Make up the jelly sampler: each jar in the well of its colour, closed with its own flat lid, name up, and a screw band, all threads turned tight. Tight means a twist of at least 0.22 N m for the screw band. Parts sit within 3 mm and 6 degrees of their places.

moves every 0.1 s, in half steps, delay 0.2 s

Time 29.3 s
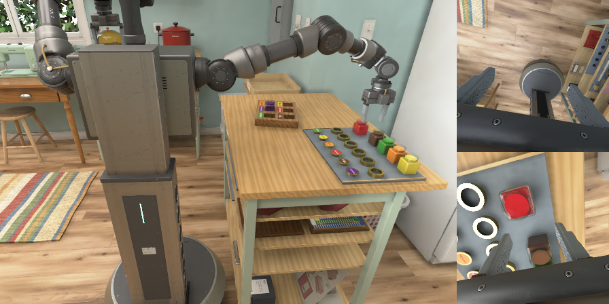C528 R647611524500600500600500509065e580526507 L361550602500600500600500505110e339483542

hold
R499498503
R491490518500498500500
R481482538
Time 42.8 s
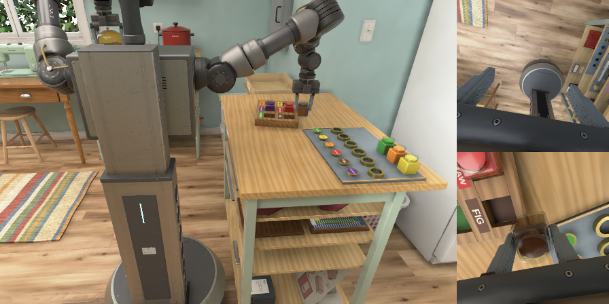C528 R581611558500600500599499489049e574511504 L361550602500600500600500505110e338483542

hold
R495500503
hold
hold
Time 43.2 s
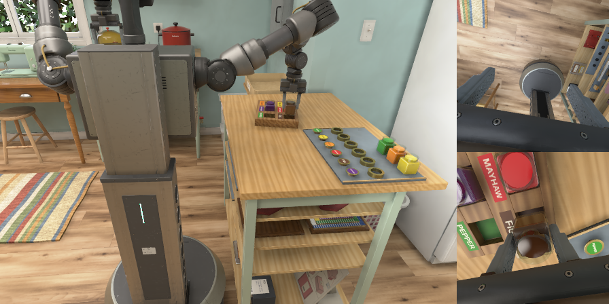C528 R571613566500600500599500485049e573512512 L361551602500600500600500505110e338483542

R500506500
R500516500
R500524500
R500526500
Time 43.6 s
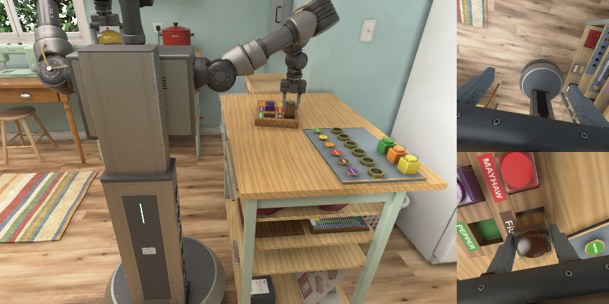C528 R571613566499600500599501485049e574512511 L361550602500600500600500505110e338483542

R500528500
R500528500
R500520500
R498510501
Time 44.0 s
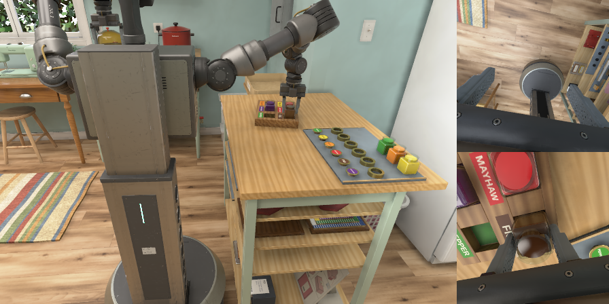C528 R571619566499600500599501485049e575516513 L361550602500600500600500505110e338483542

R500504500
hold
hold
hold
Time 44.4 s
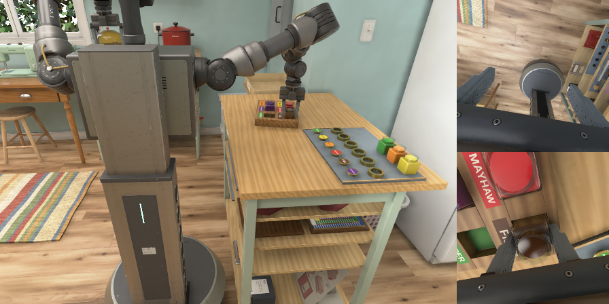C528 R571622566500600500599500485049e575518514 L361550602500600500600500505110e338483542

R500500500500500500516
hold
hold
hold
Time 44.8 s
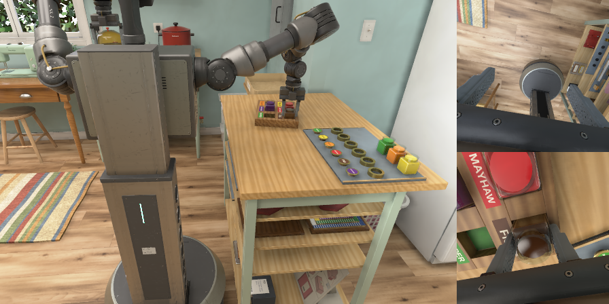C528 R571622566500600500599500485056e576518514 L361550602500600500600500505110e338483542

R499494498
R499466498
R499434498
R504408496
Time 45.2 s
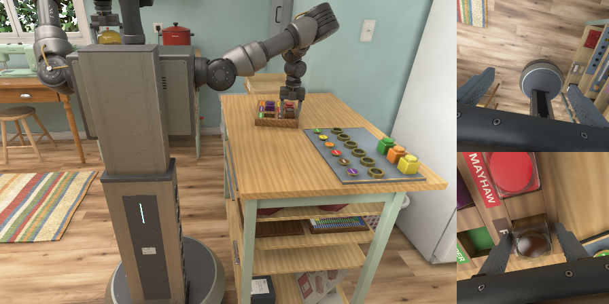C528 R571621566499600500599500485065e576518514 L361550602500600500600500505110e338483542

R514402484
R541424462499496498500
R565456438500494500500
R583480425500492500500
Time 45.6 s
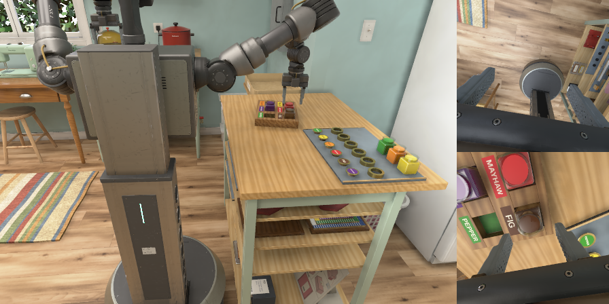C528 R573604564500600500599500485065e572508508 L361551602500600500600500505110e338483542

R586492422498492501500
R586496422499494498500
R583498423499494498500
R583500421499492498500
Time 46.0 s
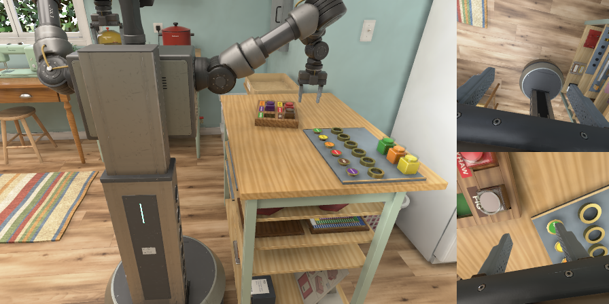C528 R589600549499600500600501490065e571505495 L361550602500600500600500505110e338483542

R583504421498492501500
R586506422500494500500
R584508422499494498500
R584508422499492498500
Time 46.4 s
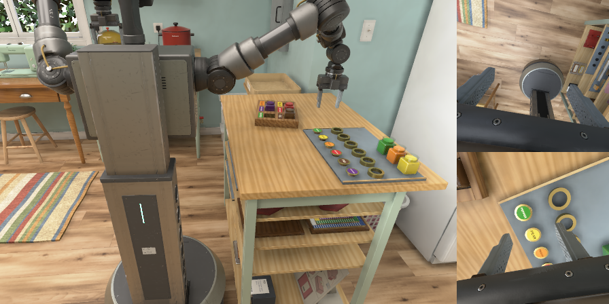C528 R605600534499600500600501495065e571505487 L361550602500600500600500506110e338483542

R583510423499492498500
R583510423500492500500
R583514423500494500500
R584516422499494498500
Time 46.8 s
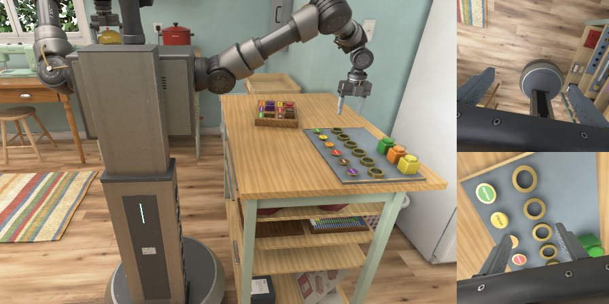C528 R621602519500600500600500500065e572507484 L361550602500600500600500505110e338483542

R584518422499494498500
R584520422499492498500
R578524428499492498500
R565528441499494498500
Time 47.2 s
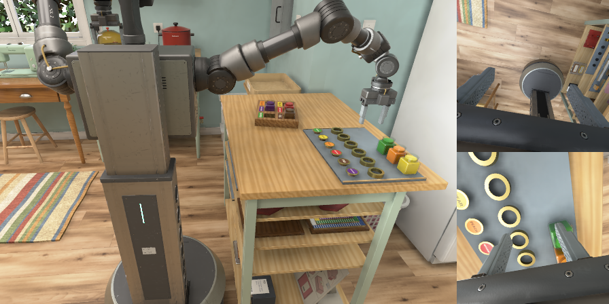C528 R638605503499600500600501505065e576513486 L361550602500600500600500505110e338483542

R547528459499496498500
R525518479
R507508492
hold
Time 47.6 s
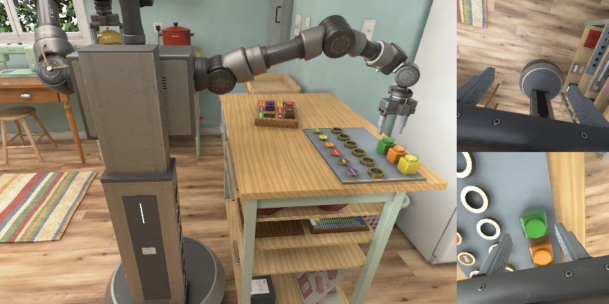C528 R650611492500600500600500509065e581525489 L361550602500600500600500505110e338483542

R497498499500500500500
R500498500
hold
hold
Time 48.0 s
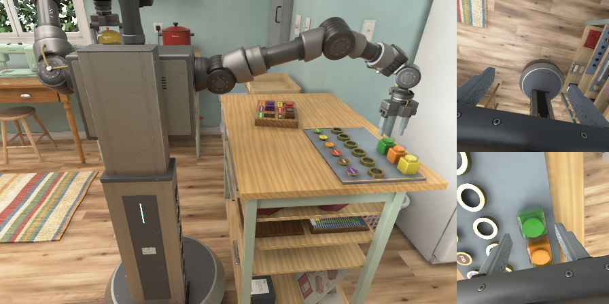C528 R650611492500600500600500509065e581527489 L361550602500600500600500506110e338483542

hold
R497532499500502500500
R497562499
R497570499500502500500
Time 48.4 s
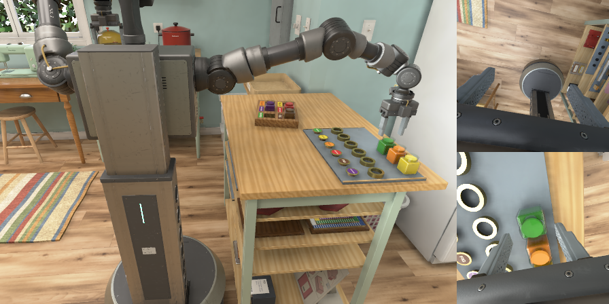C528 R650611492500600500600500509065e581527489 L361550602500600500600500505110e338483542

R502550499
R500528500
R498512501
hold
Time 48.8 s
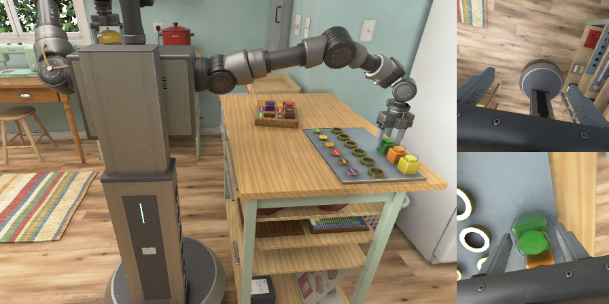C528 R650623492500600500600500508065e583533488 L362550602500600500600500505110e338483542

hold
R500500500500500500472
hold
R499500498
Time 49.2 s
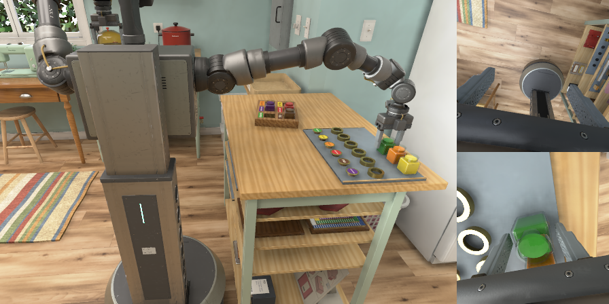C528 R650624492500600500600500508065e583534488 L361550602500600500600500505110e338483542

hold
R499494498
R500468500
R496440504
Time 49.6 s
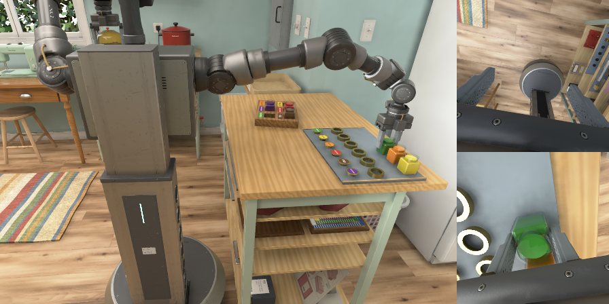C528 R650624492500600500600500508049e583534488 L361550602500600500600500505110e338483542

R469430522
R437436545
R415450562500502500500e467420469
R407462569501506502500e469436469
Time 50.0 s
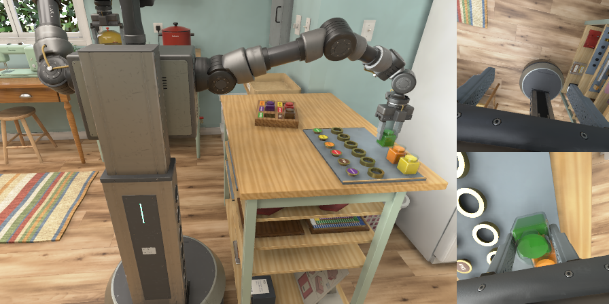C528 R646614494500600500600500508049e581527487 L361550602500600500600500505110e339483542

R404472572501506502500
R402476573501506502500
R402476573501506502500
R400476572501506502500
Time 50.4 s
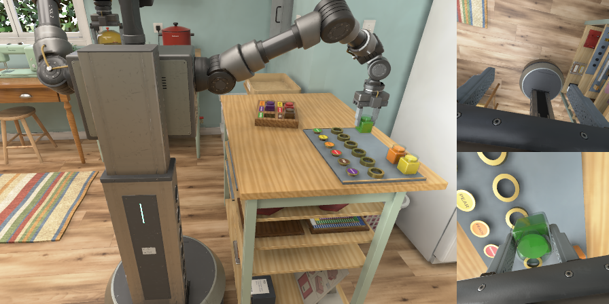C528 R629607508501600500600499505049e575513482 L361550602500600500600500505110e338483542

R401476571501506502500
R402478573500506500500
R402482573500506500500
R402484573501506502500
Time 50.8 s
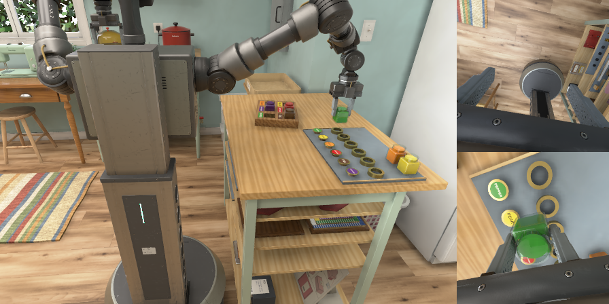C528 R609603522501600500600499500049e571506479 L361550602500600500600500506110e338483542

R400486574501506502500
R402488573501506502500
R400490574501506502500
R402492573501506502500
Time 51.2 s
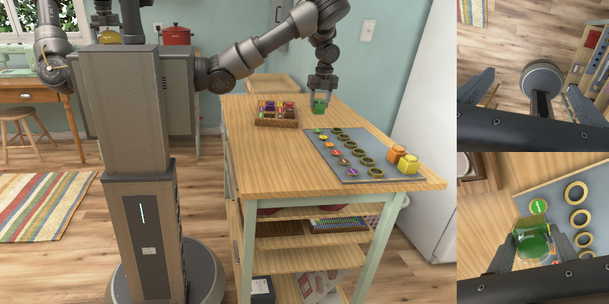C528 R590600537501600500600499496049e569503483 L361550602500600500600500505110e338483542

R402496573501506502500
R402500573500506500500
R402506573500506500500
R402516573501506502500
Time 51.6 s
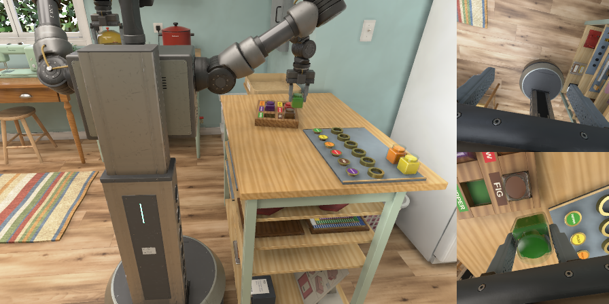C528 R571599551501600500600499492049e570503492 L361550602500600500600500505110e338483542

R408534570501506502500
R418550561501506502500
R446560540501506502500
R474558520
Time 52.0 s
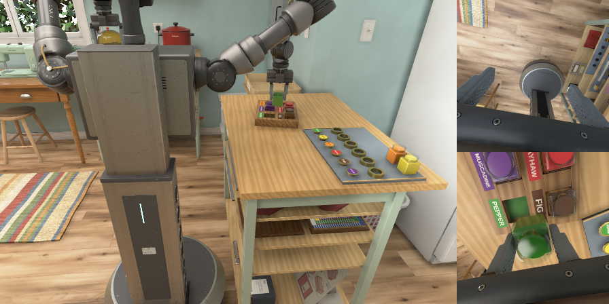C528 R553603565501600499599499488049e568503510 L361550602500600500600500505110e338483542

R496538504
hold
hold
R498498501500502500500
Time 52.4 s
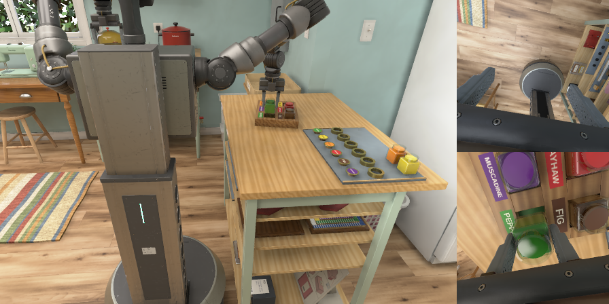C528 R548613569500600500599500486049e568508522 L361551602500600500600500505110e338483542

R498498501
hold
hold
R502508499
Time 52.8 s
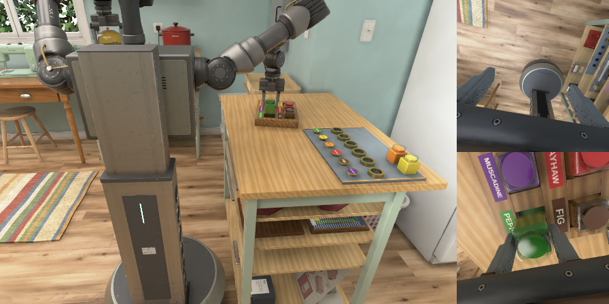C528 R548613569500600500599500485049e568508522 L361551602500600500600500505110e338483542

R501518502
R501526502
R501526502
R500528500
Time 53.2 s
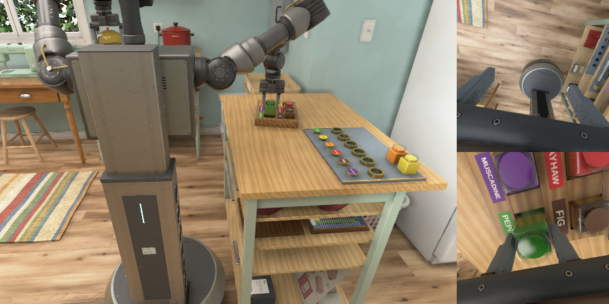C528 R548615569500600500599500485049e569509522 L361550602500600500600500505110e338483542

R500528500
R499522498
R498510501
hold
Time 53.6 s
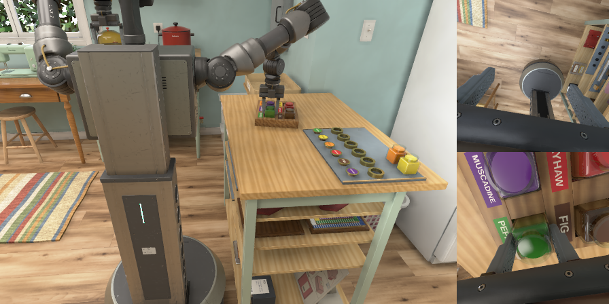C528 R548621569500600500599500485049e569513525 L361550602500600500600500505110e338483542

R499500498
hold
hold
R500502500500500500516
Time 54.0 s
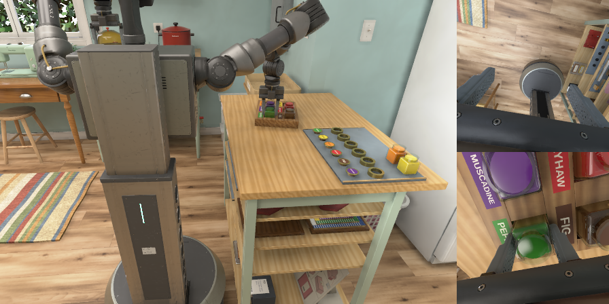C528 R548622569500600500599500485049e570514526 L361550602500600500600500505110e338483542

hold
hold
R500500500
hold
hold
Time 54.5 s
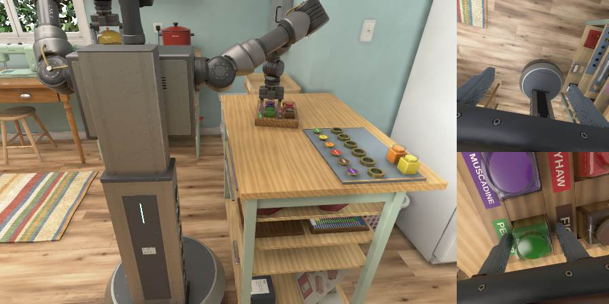C528 R548622569500600500599500485065e570514526 L361550602500600500600500505110e338483542

R500480500
R500446500
R503414496
R510396488
R530404471500498500500
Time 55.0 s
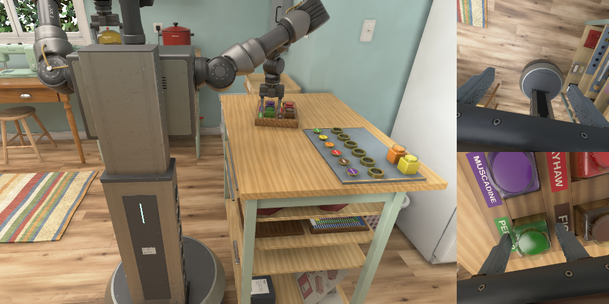C528 R548620569500600500599500485065e569511524 L361550602500600500600500505110e338483542

R558434447500496500500
R581466429500494500500
R591486419498494501500e516504403
R593494418497494499500
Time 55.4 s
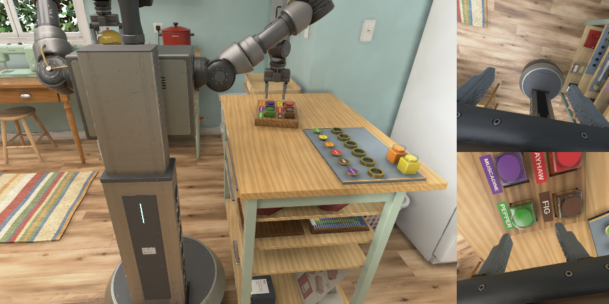C528 R554600564500600501599500487065e569504509 L361551602500600500600500506110e338483542

R592498416499494498500
R589500418499494498500
R591504417499494498500
R595506417499494498500
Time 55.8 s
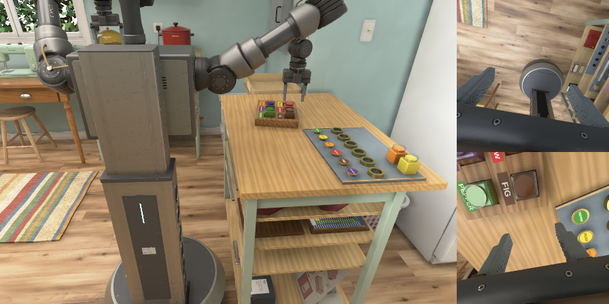C528 R572598548499600500600501491065e571505490 L361550602500600500600500505110e338483542

R593508418499494498500
R591508419499494498500
R591510417499494498500
R591510417499494498500
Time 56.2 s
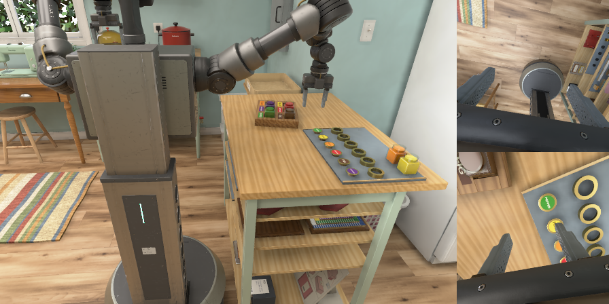C528 R589599532500600501600500495065e570505478 L361550602500600500600500505110e338483542

R589512418499494498500
R591512419499494498500
R591514419
R590514420500494500500
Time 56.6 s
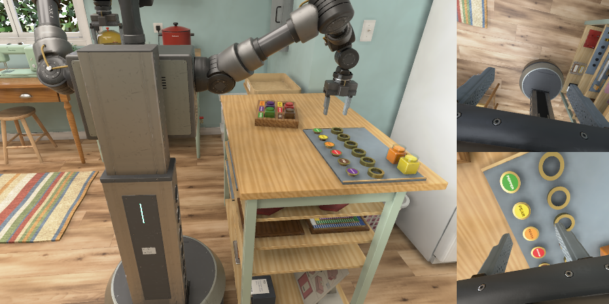C528 R605601518500600500600500498065e569505472 L361550602500600500600500506110e338483542

R590516420
R590516420499494498500
R590518420499494498500
R590520420499494498500
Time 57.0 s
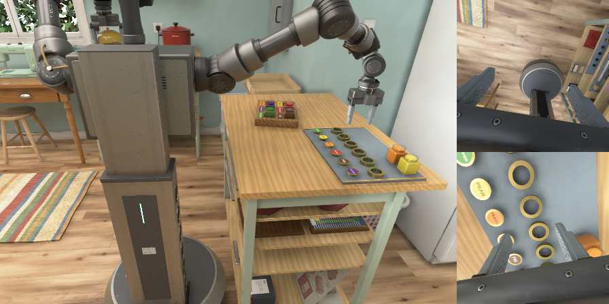C528 R625604500499600501600501503065e571509473 L361550602500600500600500505110e338483542

R589522422499494498500
R581522429499494498500
R565522443
R540516464500498500500
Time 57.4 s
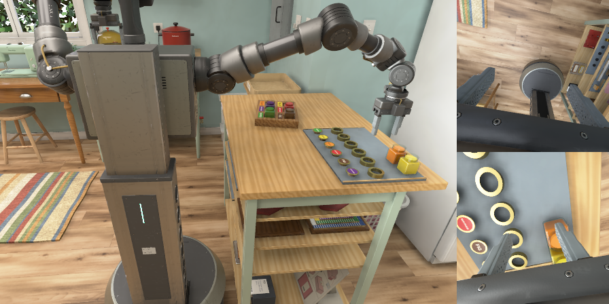C528 R640607486500600500600500506065e577519478 L361550602500600500600500505110e338483542

R519508484
hold
R498500501499500498500
hold
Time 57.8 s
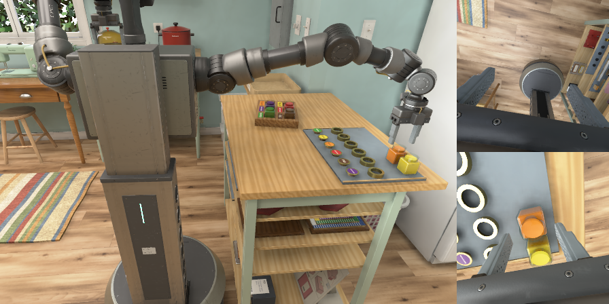C528 R652611476499600501600500509065e582530482 L361550602500600500600500505110e338483542

hold
R500532500500502500500
R497562499500504500500
R497568499
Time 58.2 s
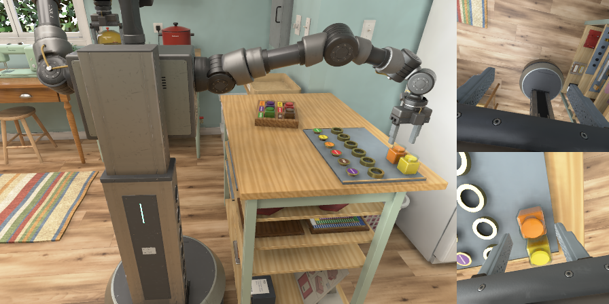C528 R651611476500600500600500509065e582530481 L361550602500600500600500506110e338483542

R499548498
R500528500
R498512501
R500502500
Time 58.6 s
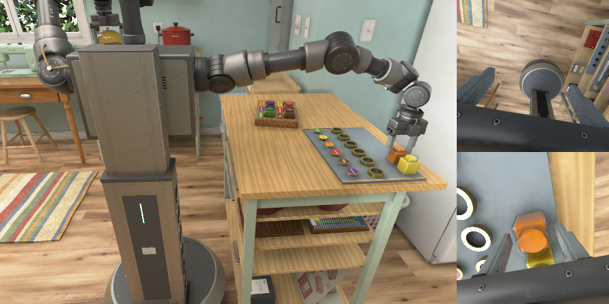C528 R651622475500600500600500507065e583536480 L361550602500600500600500505110e338483542

hold
R500500500500500500472
hold
hold
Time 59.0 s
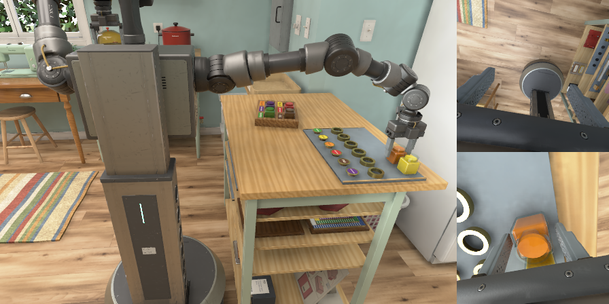C528 R651624476500600500600500507065e583537480 L361550602500600500600500505110e338483542

hold
hold
hold
R499494498
